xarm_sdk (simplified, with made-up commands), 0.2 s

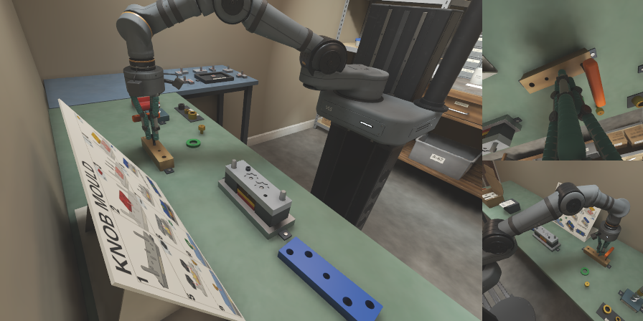R 635 -292 891, -1 1 -100, 34 -94 -1, 11. Base. Camera 833 408 1266, -52 -66 -55, -81 58 7
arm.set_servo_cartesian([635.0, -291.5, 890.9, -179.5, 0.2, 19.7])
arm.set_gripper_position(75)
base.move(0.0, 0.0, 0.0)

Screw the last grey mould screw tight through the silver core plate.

arm.set_servo_cartesian([633.0, -284.4, 924.7, -179.6, 0.1, 20.5])
arm.set_gripper_position(1)
